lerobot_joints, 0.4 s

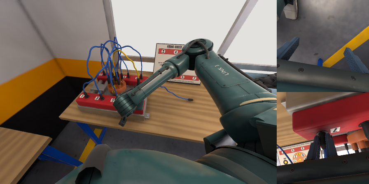R joints 98 22 -115 125 51 -99 136, 431 -124 931, 61 -34 -71, 50 87 1, 14. L joints 3 45 -96 60 -1 -14 94, 53 376 425, -1 -2 -100, 1 100 -2, 110. Torso joints 385. Base. Head -20 43. Camera 107 -28 1319, 69 -25 -68, -34 -94 0
{"right_j1.pos": 98.0, "right_j2.pos": 22.0, "right_j3.pos": -114.6, "right_j4.pos": 124.5, "right_j5.pos": 51.4, "right_j6.pos": -99.4, "right_j7.pos": 135.9, "right_grip.pos": 13, "left_j1.pos": 3.3, "left_j2.pos": 45.2, "left_j3.pos": -95.5, "left_j4.pos": 59.9, "left_j5.pos": -0.8, "left_j6.pos": -13.7, "left_j7.pos": 94.1, "left_grip.pos": 100, "t1.pos": 385.4, "forward.pos": 0.0, "left.pos": 0.0, "turn_left.pos": 0.0, "pan.pos": -20.0, "tilt.pos": 43.0}

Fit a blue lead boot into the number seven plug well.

{"right_j1.pos": 98.0, "right_j2.pos": 21.8, "right_j3.pos": -114.4, "right_j4.pos": 124.3, "right_j5.pos": 51.9, "right_j6.pos": -99.7, "right_j7.pos": 135.8, "right_grip.pos": 0, "left_j1.pos": 3.3, "left_j2.pos": 45.1, "left_j3.pos": -95.5, "left_j4.pos": 59.7, "left_j5.pos": -0.8, "left_j6.pos": -13.6, "left_j7.pos": 94.1, "left_grip.pos": 100, "t1.pos": 385.9, "forward.pos": 0.1, "left.pos": -0.1, "turn_left.pos": 0.0, "pan.pos": -20.0, "tilt.pos": 43.0}
